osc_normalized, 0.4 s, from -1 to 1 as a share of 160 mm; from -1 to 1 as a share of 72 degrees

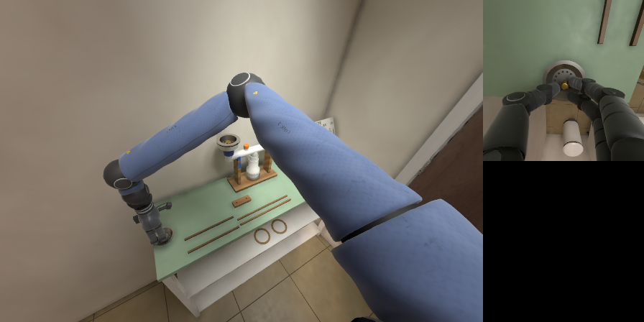R 542 290 36, 0 0 -100, -94 -35 0, 14, tips 0 -18 177, 15 19 178, -15 17 178. Base. Head -8 38. Camera 143 -12 716, 78 -10 -62, -13 -99 0

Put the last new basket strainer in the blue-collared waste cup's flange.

[0.000, 0.000, 0.000, 0.000, 0.000, 0.000, 1.00, 0.000, 0.036, 0.000, 0.000, -0.026, 0.000, 0.000, -0.034, 0.000, 0.000, 0.000, 0.000, 0.000, 0.000]
